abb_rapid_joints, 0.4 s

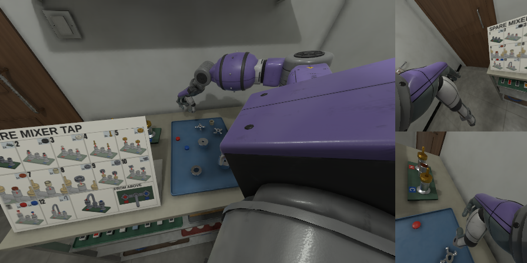R joints 85 94 -70 97 81 -46 18, 451 -521 115, -4 1 -100, 98 -18 -4, 19, tips 17 23 106, 17 71 108, 6 44 74, -10 41 66. L joints 100 80 -39 131 84 -96 47, 401 291 319, 0 0 -100, -100 0 0, 96, tips 15 12 123, 21 -106 124, 4 -106 125, -13 -107 122. Torso joints 444. Base. Head -59 43. Camera 123 -72 484, 37 -64 -68, -86 -51 0
T_ROB_R: MoveAbsJ [84.6,94.4,-70.5,97.1,80.9,-45.9,18.1], vmax, fine, tool0;
T_ROB_R: g_MoveTo 19.3;
T_ROB_R: Set_thumb [16.8,23.1,106.1];
T_ROB_R: Set_index [17.1,70.9,107.8];
T_ROB_R: Set_middle [6.1,43.8,74.0];
T_ROB_R: Set_ring [-9.7,40.6,65.6];
T_ROB_L: MoveAbsJ [100.4,79.6,-38.8,130.6,84.3,-95.5,47.0], vmax, fine, tool0;
T_ROB_L: g_MoveTo 96.0;
T_ROB_L: Set_thumb [15.1,12.0,123.1];
T_ROB_L: Set_index [21.1,-105.7,124.2];
T_ROB_L: Set_middle [4.0,-106.2,125.3];
T_ROB_L: Set_ring [-12.5,-106.9,121.5];
Set_torso [444.1];
Set_base [0.0,0.0,0.0];
Set_head [-59.5,42.5];

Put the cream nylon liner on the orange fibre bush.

T_ROB_R: MoveAbsJ [83.7,103.9,-82.6,93.8,91.8,-30.6,6.4], vmax, fine, tool0;
T_ROB_R: g_MoveTo 19.4;
T_ROB_R: Set_thumb [16.8,22.9,106.1];
T_ROB_R: Set_index [17.1,71.0,107.8];
T_ROB_R: Set_middle [6.1,43.9,73.6];
T_ROB_R: Set_ring [-9.6,40.6,65.7];
T_ROB_L: MoveAbsJ [100.8,79.3,-38.7,130.5,84.4,-95.9,47.0], vmax, fine, tool0;
Set_torso [442.8];
Set_head [-59.4,42.5];
